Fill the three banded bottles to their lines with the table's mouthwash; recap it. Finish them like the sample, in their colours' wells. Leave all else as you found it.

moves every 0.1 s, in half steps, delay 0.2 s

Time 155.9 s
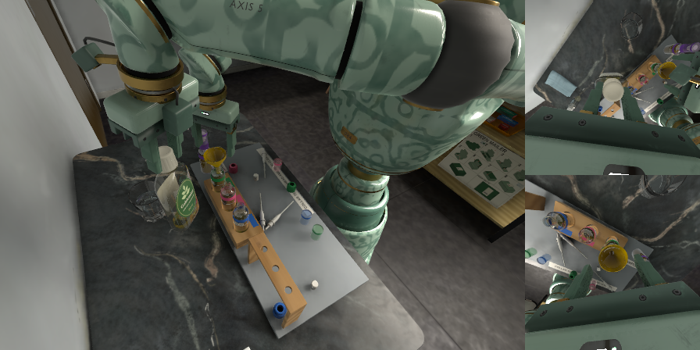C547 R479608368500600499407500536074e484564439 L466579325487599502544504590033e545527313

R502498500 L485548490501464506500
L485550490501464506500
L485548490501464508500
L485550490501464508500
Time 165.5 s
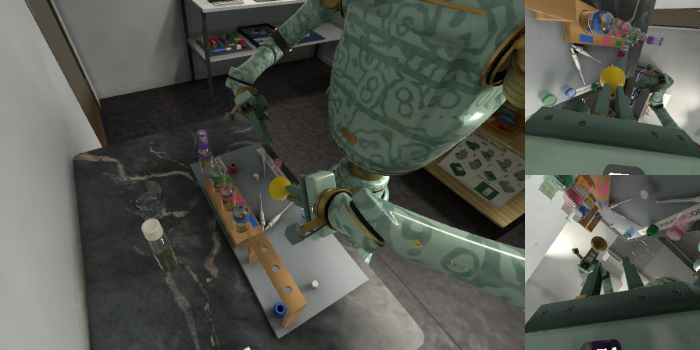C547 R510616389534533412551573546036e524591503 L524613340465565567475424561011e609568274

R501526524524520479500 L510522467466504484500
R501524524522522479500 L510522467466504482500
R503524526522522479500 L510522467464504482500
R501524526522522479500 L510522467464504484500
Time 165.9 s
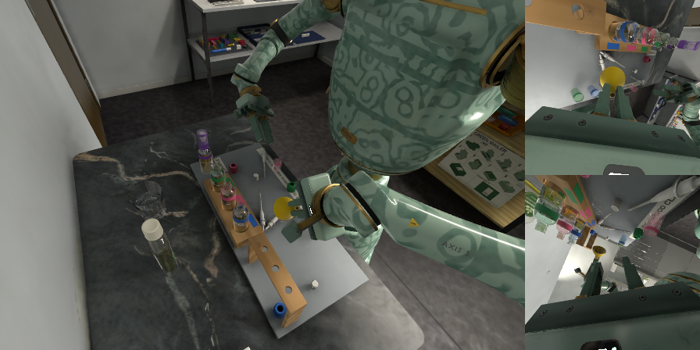C547 R510622394527543414569554548036e524586508 L526618333475584548470446579011e603564273

R501524524520524480500 L510520467466504484500
R501524524518526480500 L510520467466504482500
R501524524518526480500 L510522469466504482500
R501524526518526480500 L510522469468504482500
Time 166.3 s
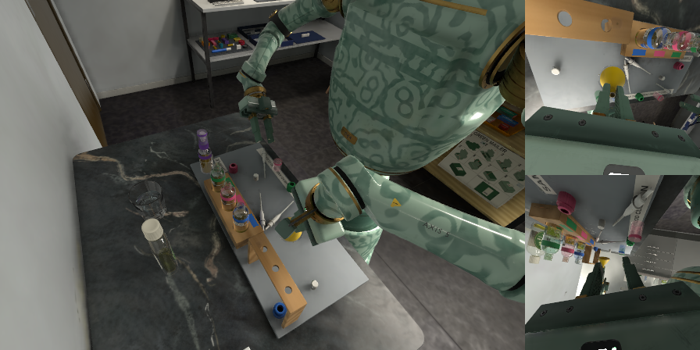C547 R510627399519552417584535541036e523580512 L528623325487596525467472590011e595562274

R501524526516528482500 L509524469472504485500
R503524526516528482500 L507532477481504490500
R503524524516530482500 L507544487491502495500
R499524524514530482500 L503540494
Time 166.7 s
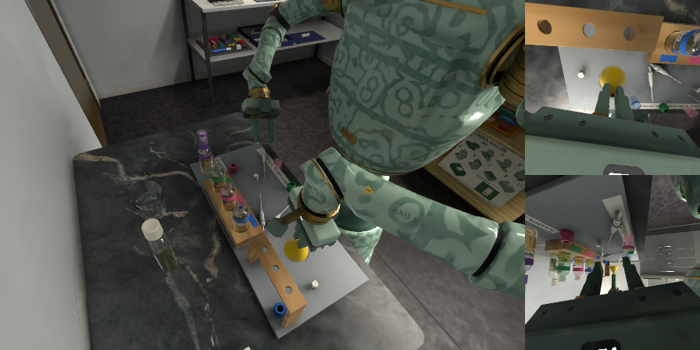C547 R510633405511559420595518526036e525577515 L529629319499600503468497595011e589562276

R501522524512530483500e529506511 L502520498
R500518520509524487500e527508509
R501508510505512493500
R500502502502504498500
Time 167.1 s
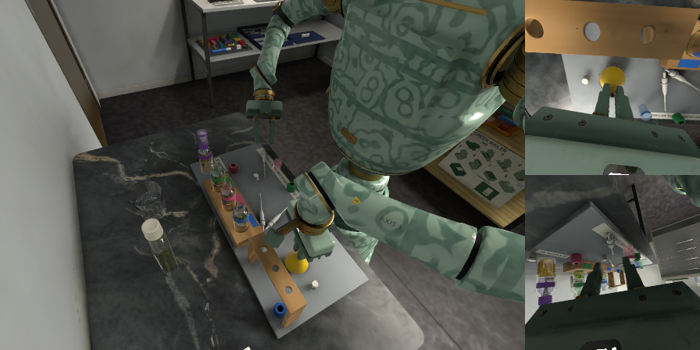C547 R511638410502566425600503506036e529577517 L530635317501600501469499595011e589564277

hold
hold
hold
hold
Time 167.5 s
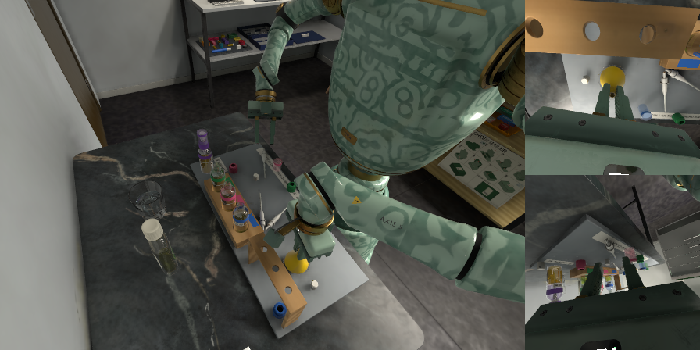C547 R510638411501567426600501502036e530577517 L530635317500600501469499595011e589564277

hold
R502500498
hold
hold
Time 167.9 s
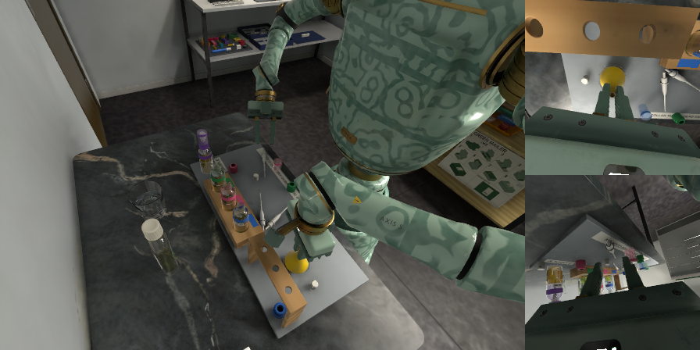C547 R511638411501567426600501502036e530578517 L530635317500600501469499595011e589564277

hold
R500520502
R500538502500498500500
R500538502
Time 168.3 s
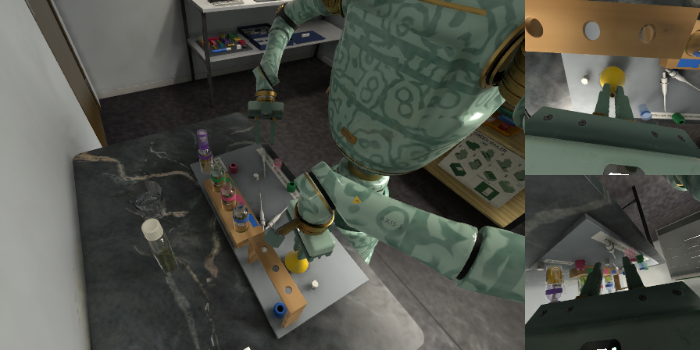C547 R511639410501567426600501502036e530579516 L530635317500600501469499595011e589564277

R500530502
R500520500
R500510500
hold
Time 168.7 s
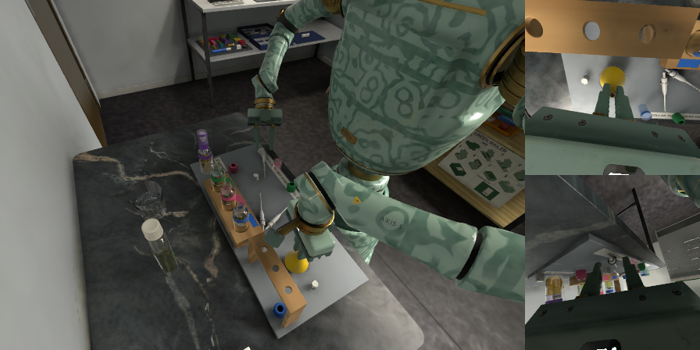C547 R510647411502567426600501503036e531582515 L530635317500600501469499595011e589564277

hold
R500500500500500500472
hold
hold
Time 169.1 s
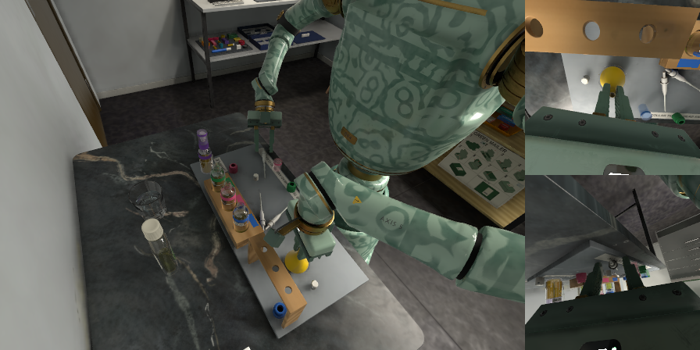C547 R510647411502567426600501503031e531582514 L530635317500600501469499595011e589564277

hold
R500496500 L504500504
R500478496 L520502514
R501462490500500502500 L537504524500500502500
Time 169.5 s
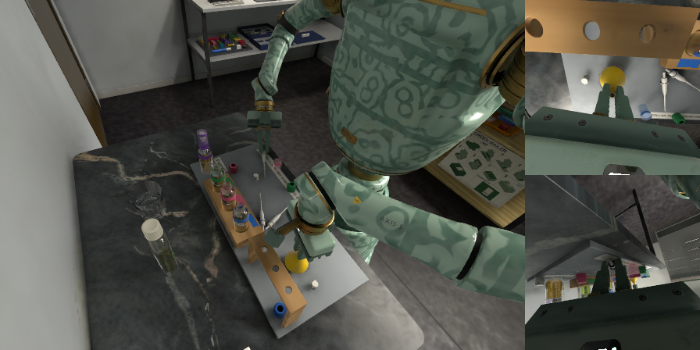C547 R510647411502567426600501503010e531582514 L530635317500600501469499595011e589564277

R500466486504492514500 L537510522
R496474482507486525500 L526516515
R494480479508482531500 L513514509
R496482478508480531500 L504508502500500500519
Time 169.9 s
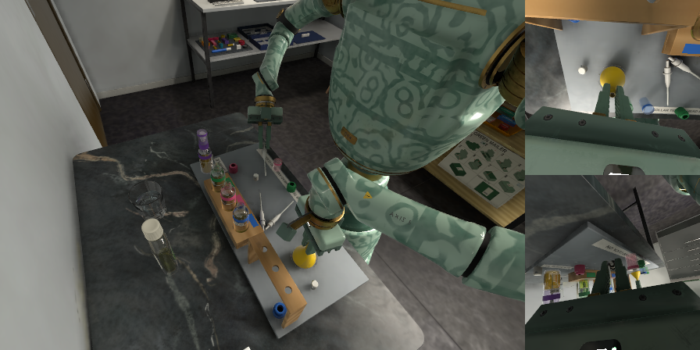C547 R510641408500568427599508507010e531582514 L537637321499600501469499595011e592566276

R496482478508480531500
R496482478508480531500 L500500500
R495482476510480531500
R496484478512480531500
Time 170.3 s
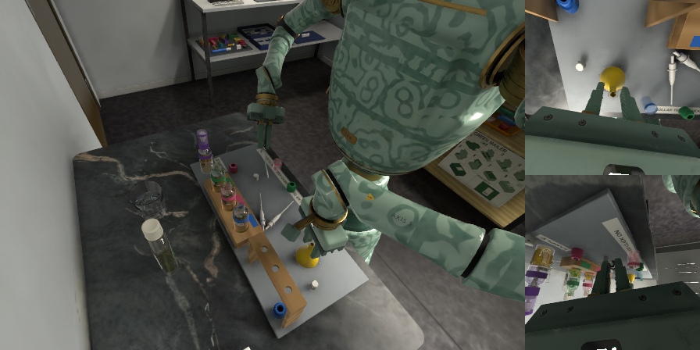C547 R509637404493572431593530522010e530587510 L538638322499600501469499595030e593566276

R495482476512480531500 L500500500
R495482476511480529500 L500496500
R495482476511478529500 L500478500
R496484478511478529500 L502454498
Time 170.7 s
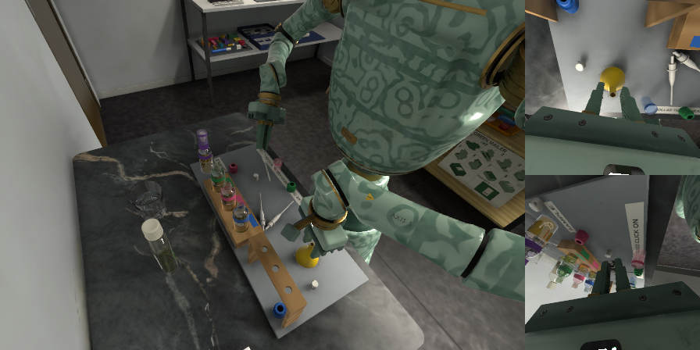C547 R508634399486575436579547539010e528592504 L537638322499600501469499595030e593566276

R496484478511478529500 L505432493
R495482476513478527500 L509418487
R495482476513478527500 L508412483
R496484478513478527500 L508416483
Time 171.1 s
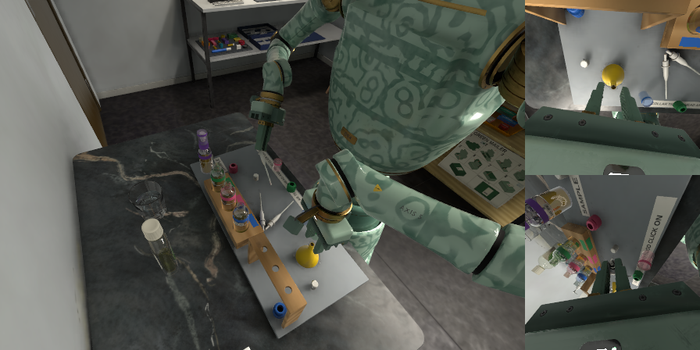C547 R506630394480577440560558555010e524596497 L538627321499600501469499595030e594559274

R496484478515478526500 L509432487500498498500
R496482478515478526500 L507450489
R493482477515478526500 L503472494
R493482477517478526500 L502490498
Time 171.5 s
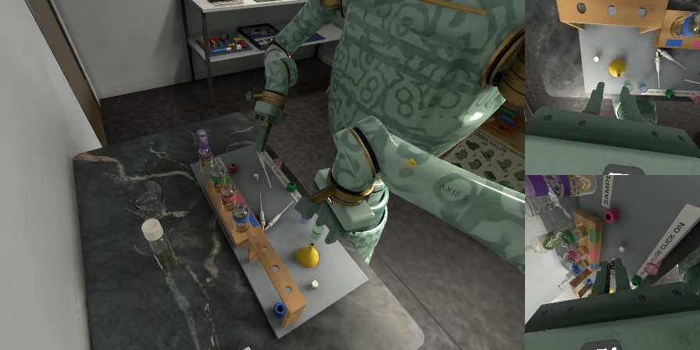C547 R505627389474579445538561570010e520599489 L540611318500600501468499595030e597550271

R495482476517478526500
R496484478517478524500
R496484478517478524500
R496482478519478524500
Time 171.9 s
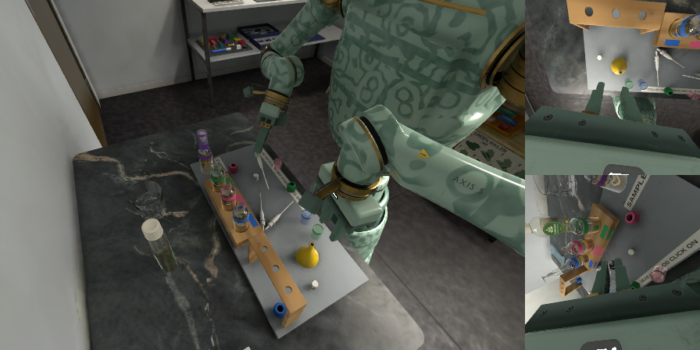C547 R504623384467580450513556582010e516602479 L540609317500600501468499595030e597549271

R496482478519478524500e476496450
R495482476519478522500
R495482476521478522500
R496482478521478522500
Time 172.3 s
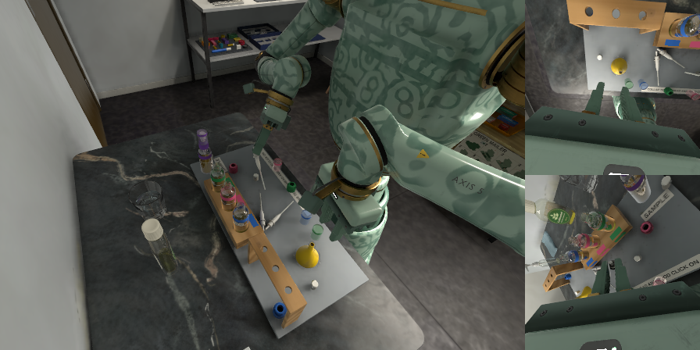C547 R503619379460580456490544589010e511601468 L540609317500600501468499595030e597549271

R496482478521476522500
R496482478521476522500
R496482478521478522500
R496482478523478522500
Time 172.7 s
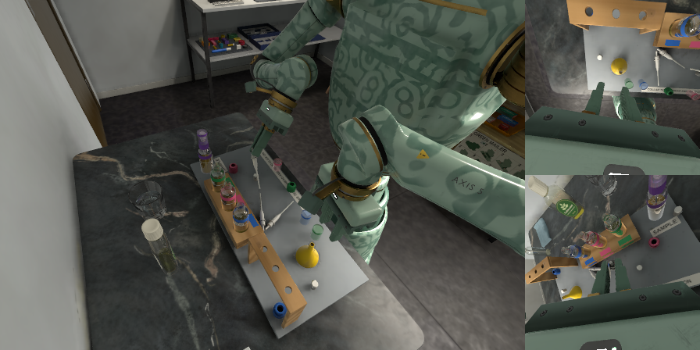C547 R501616374455580461468526591010e508600458 L540609317500600501468499595030e597549271

R493482477522478520500
R495480474522480518500e489486453
R496474466514488513500e492486447
R495464452
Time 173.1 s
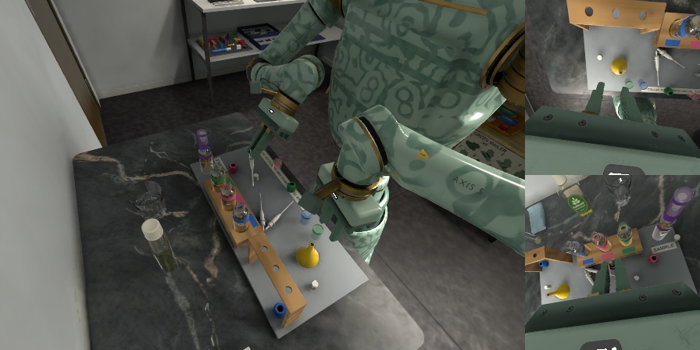C547 R500612369448579466451505587010e505598448 L540609317500600501468499595030e597549271

R490452433
R488442417
R490438411
R490438415e500450411
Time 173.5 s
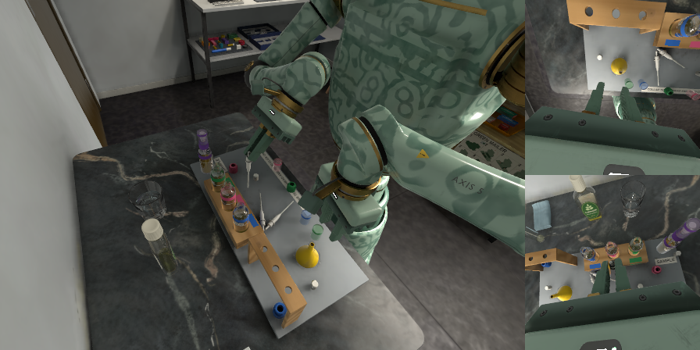C547 R498603357447578468448500585010e506594431 L540609317500600501468499595030e597549271

R492446428
R494458444
R497476470
hold
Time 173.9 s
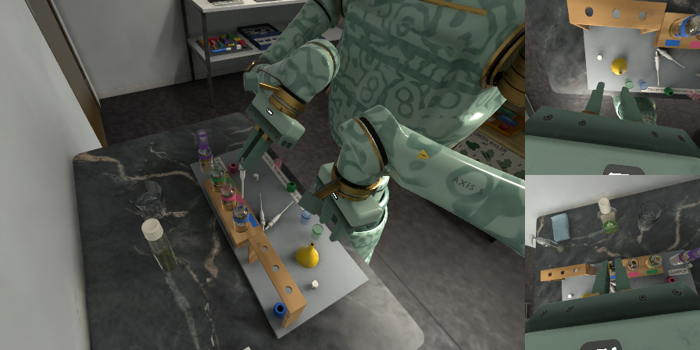C547 R496592340447578468448499586010e506585415 L540609317500600501468499595030e597549271

hold
hold
R502500500
hold
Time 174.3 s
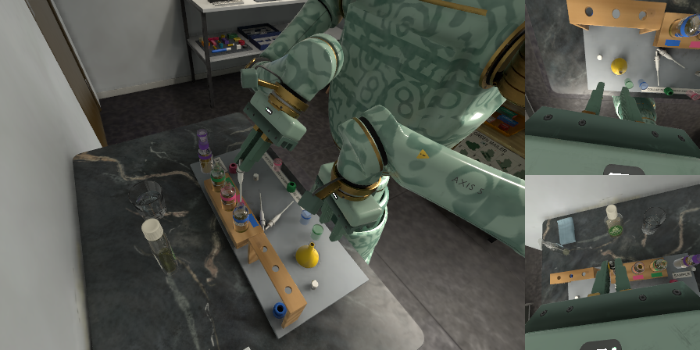C547 R496590338447578468448500586010e506584414 L540609317500600501468499595030e597549271

R500504500
R500510500
R498520500
R500528500500500498500
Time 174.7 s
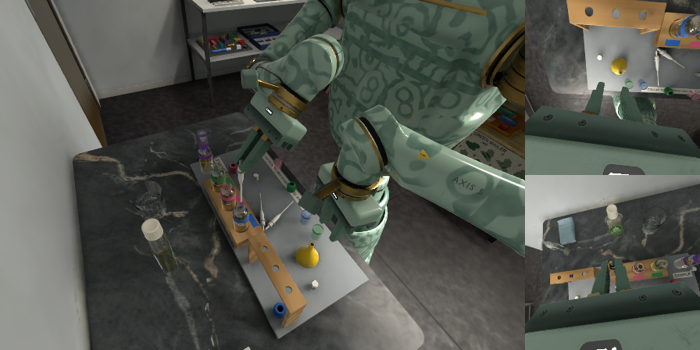C547 R496590337447578468448500585010e506584415 L540609317500600501468499595030e597549271

R500542500
R500554500
R502562502
R502564502
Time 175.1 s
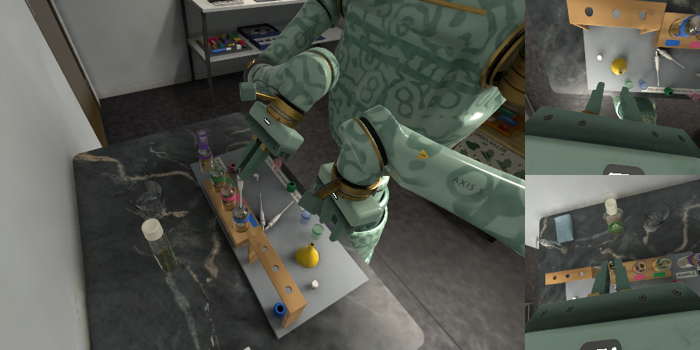C547 R495598337447579468448500586010e506586418 L540609317500600501468499595030e597549271

R502564502e496510521
R500558502
R500546500
R500530500
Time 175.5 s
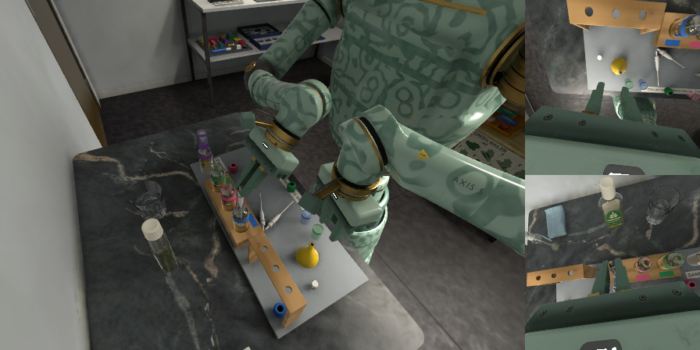C547 R495612337447579468448500586010e505589422 L540609317500600501468499595030e597549271

R500516502
hold
hold
hold
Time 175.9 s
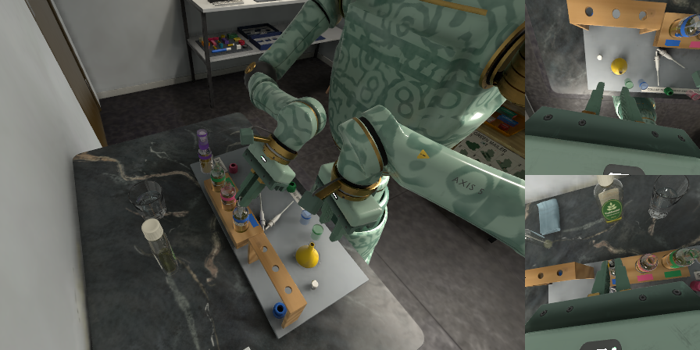C547 R495618337447579468448500585010e506590423 L540609317500600501468499595030e597549271

R500500500500500500521
hold
hold
hold
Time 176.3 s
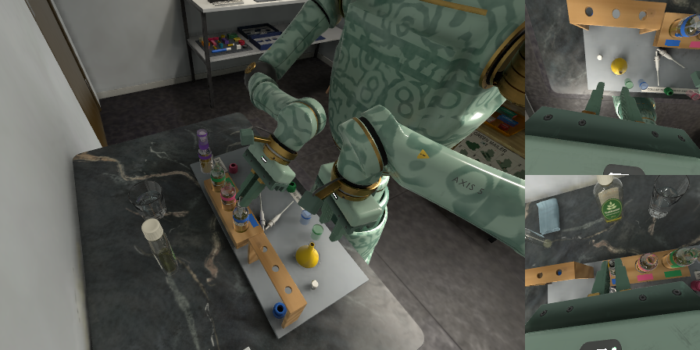C547 R495618337447579468448500585032e506590423 L540609317500600501468499595030e597549271

R502494502
R503478508
R506468513500498500500
R510488521502488498500
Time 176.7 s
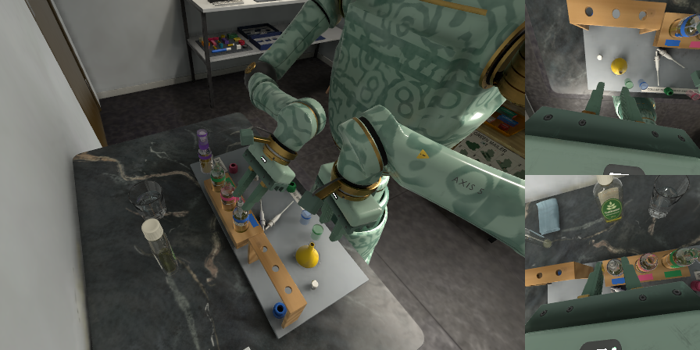C547 R495617337447579468448500585031e506590423 L540609317500600501468499595030e597549271

R513516525504478496500
R513532527504468496500
R513534525502464496491e470494558
R515534522502462496500
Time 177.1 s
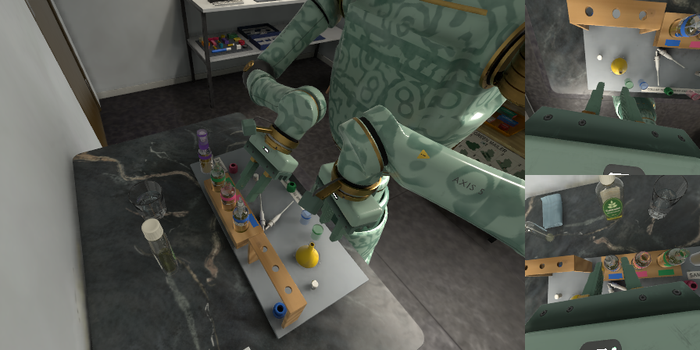C547 R498617342453580463439500579031e503591431 L540609317500600501468499595030e597549271

R514532520500462496500
R515532522498462496500
R515532522498460498500
R515532522496460498500
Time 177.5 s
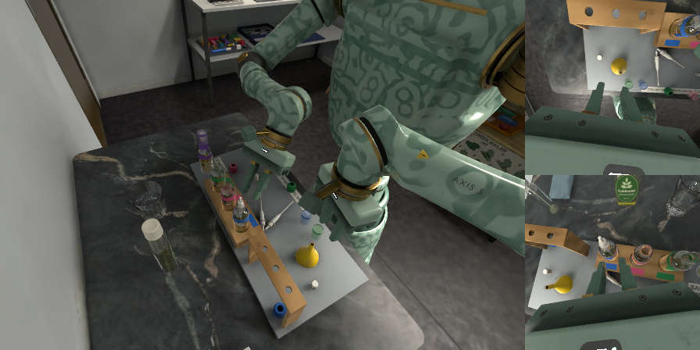C547 R501624346467581452419502559022e498590443 L540609317500600501468499595030e597549271

R515532522494462501500
R515532522492462501500
R515532522490462503500
R515532522488464503500
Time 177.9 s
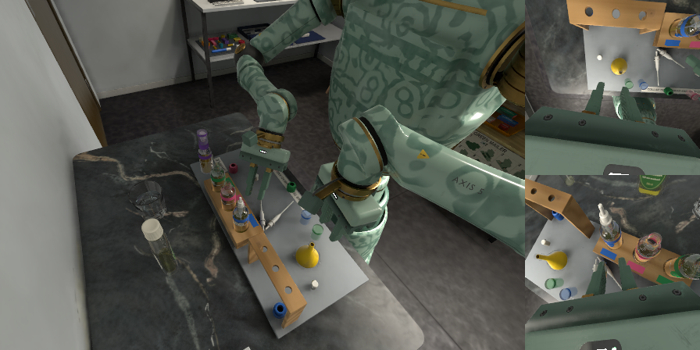C547 R504631351482579442405503533022e496589455 L540609317500600501468499595030e597549271

R515530522488464503500
R514528520487464506500
R512526519487468506500
R508516513492480503500
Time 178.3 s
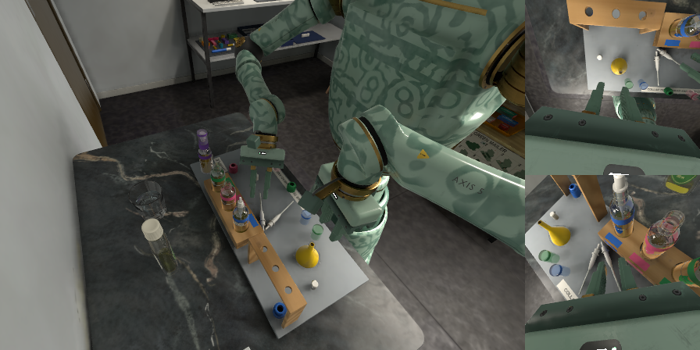C547 R507638356497574433400501505022e496587464 L540609317500600501468499595030e597549271

hold
hold
hold
R504512483
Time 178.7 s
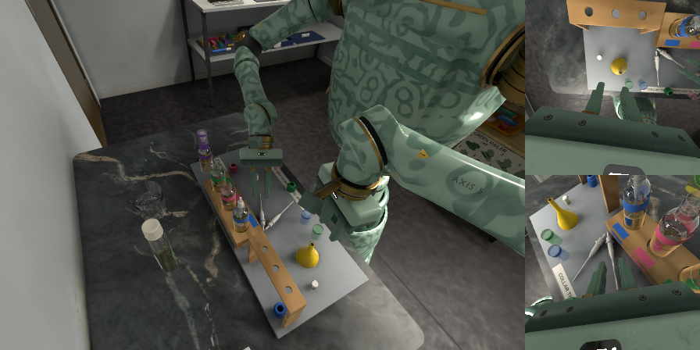C547 R508641358504571429400499493022e495586466 L540609317500600501468499595030e597549271

R507524469498502500500
R506528467
R503522475
R502514486
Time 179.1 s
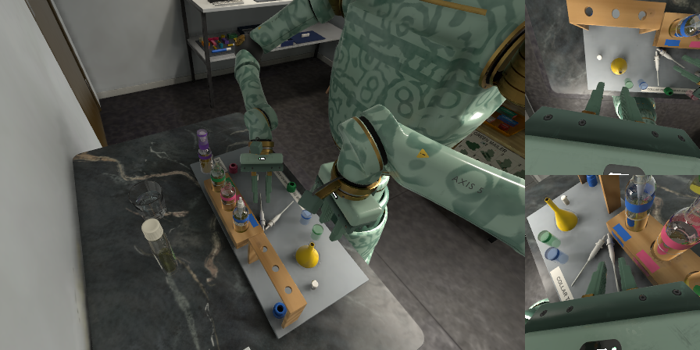C547 R509645354504570429400499494022e497589461 L540609317500600501468499595030e597549271

R501506494
R500502498
hold
hold
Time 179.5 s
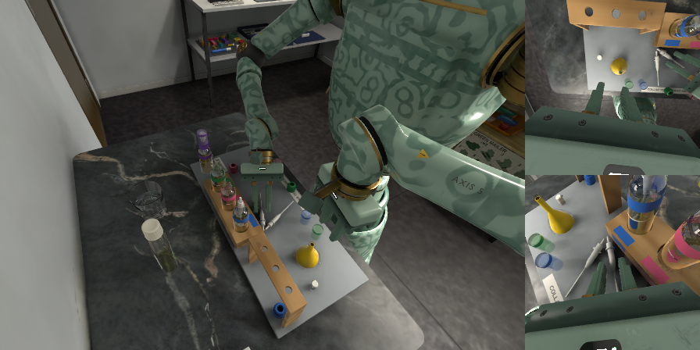C547 R509647351504570429400499494022e498590459 L540609317500600501468499595030e597549271

R502498500500500500485
hold
hold
hold
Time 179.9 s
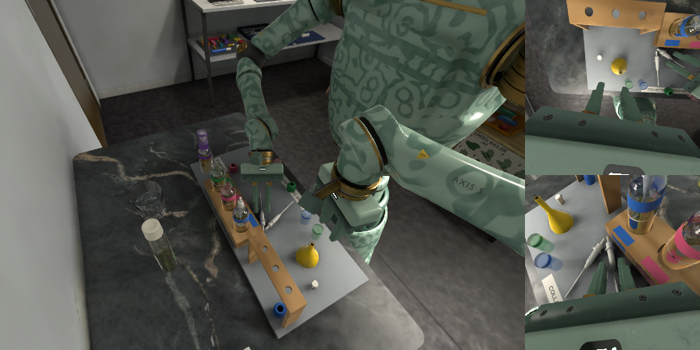C547 R509647351504570429400499494007e498590459 L540609317500600501468499595030e597549271

R500496502
R501476506500502500500
R506454515502506500500e490486517
R517452542502514500500
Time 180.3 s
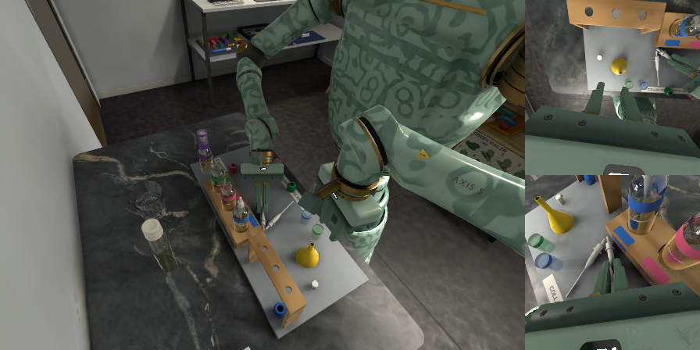C547 R509647351504570429400499494007e497590460 L540609317500600501468499595030e597549271

R524466568500524500500
R529494579500530500500
R527522575500528500500
R518540550498520500500
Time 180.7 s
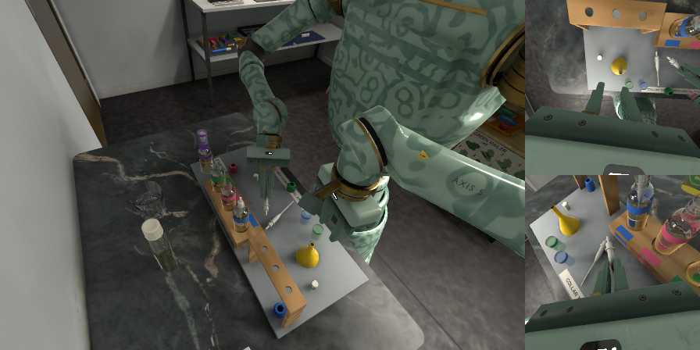C547 R513638361494571429400499507007e502592472 L540609317500600501468499595030e597549271

R509544525498510502500
R505532509
R502514502
hold
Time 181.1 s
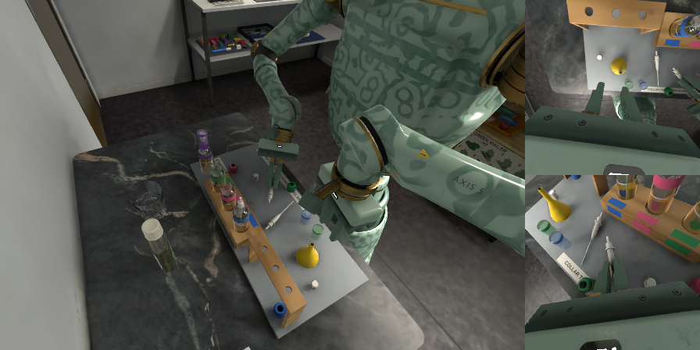C547 R516646371485570430402499519007e510597479 L540609317500600501468499595030e597549271

hold
hold
R500500500500500500516
hold
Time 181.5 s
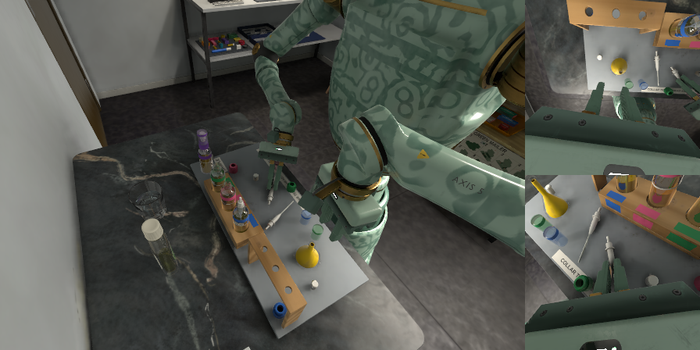C547 R516647371485570430402499519007e510597479 L540609317500600501468499595030e597549271

hold
hold
R502488500
R500470496
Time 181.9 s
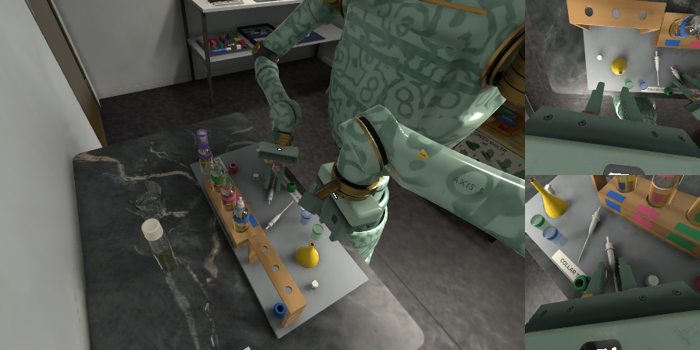C547 R516647371485570430402499519023e510597479 L540609317500600501468499595030e597549271

R497466490506500499513
R496478486516500496500
R498490486526500495500
R499496490532500494500e469490439
